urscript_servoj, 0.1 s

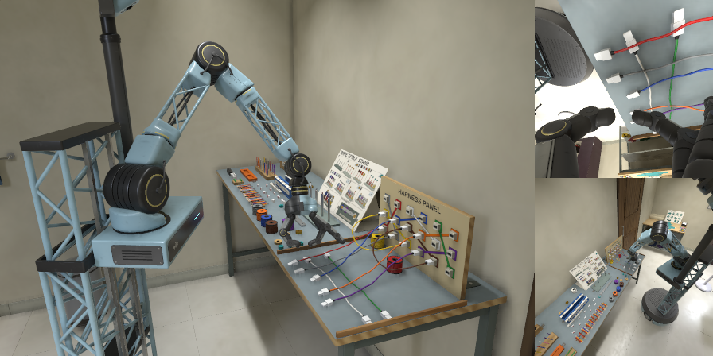R joints -73 46 -45 122 19 33 15, 521 220 103, 9 -37 -92, 99 9 6, 24, tips 0 -25 157, 30 125 157, 0 22 160, -30 125 157. Torso joints 566. Base. Camera 555 -996 719, -12 95 -29, 99 11 -4
servoj([-1.2801, 0.8005, -0.7915, 2.1258, 0.3265, 0.5768, 0.2549])
rq_move(215)
set_thumb([0.000, -0.025, 0.157])
set_index([0.030, 0.125, 0.157])
set_middle([0.000, 0.022, 0.160])
set_ring([-0.030, 0.125, 0.157])
set_torso([0.566])
set_base([0.000, 0.000, 0.0000])

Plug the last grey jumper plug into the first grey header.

servoj([-1.2500, 0.8827, -0.8340, 2.0287, 0.4428, 0.7873, 0.5007])
set_index([0.030, 0.124, 0.157])
set_base([0.000, 0.000, 0.0003])
